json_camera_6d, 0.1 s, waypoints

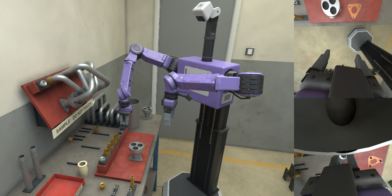R -151 164 1302, -3 93 36, 98 10 -16, 27. L 119 113 1023, -2 93 36, 38 -33 86, 81. Base. Camera 1523, 2 -93 -36
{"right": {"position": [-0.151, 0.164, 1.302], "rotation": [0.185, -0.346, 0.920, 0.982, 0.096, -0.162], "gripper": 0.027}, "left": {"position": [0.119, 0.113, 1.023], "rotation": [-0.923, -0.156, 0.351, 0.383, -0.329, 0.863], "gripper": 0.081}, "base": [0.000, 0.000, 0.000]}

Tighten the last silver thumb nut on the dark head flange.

{"right": {"position": [-0.150, 0.164, 1.302], "rotation": [0.509, -0.290, 0.811, 0.860, 0.205, -0.467], "gripper": 0.014}, "left": {"position": [0.119, 0.113, 1.022], "rotation": [-0.924, -0.154, 0.350, 0.382, -0.329, 0.864], "gripper": 0.081}, "base": [0.000, 0.000, 0.001]}
